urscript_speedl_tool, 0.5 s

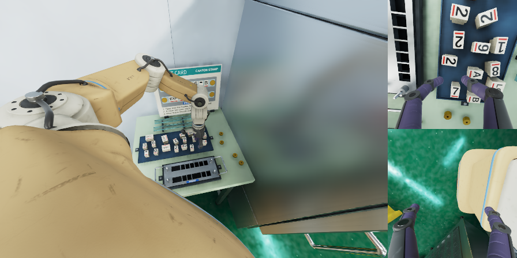R 210 928 -297, 0 100 0, -73 0 68, 126, tips 0 -74 146, 0 74 147. L 21 619 412, 0 100 0, -33 0 94, 35, tips 0 26 146, 0 -25 146. Base. Head 43 50. Camera 1525, 0 77 64, 100 0 0

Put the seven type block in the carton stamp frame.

speedl(in_tool([0.000, 0.000, 0.000, 0.00, 0.00, 0.00]), a=5) # right
rq_move(0) # right
set_thumb([0.000, 0.000, 0.000]) # right
set_index([0.000, 0.000, 0.000]) # right
speedl(in_tool([-0.050, 0.005, -0.003, 0.01, -0.01, -1.70]), a=5) # left
rq_move(184) # left
set_thumb([0.000, 0.000, 0.000]) # left
set_index([0.000, 0.000, 0.000]) # left
set_base([0.000, 0.000, 0.000])
set_head([0.00, 0.00])
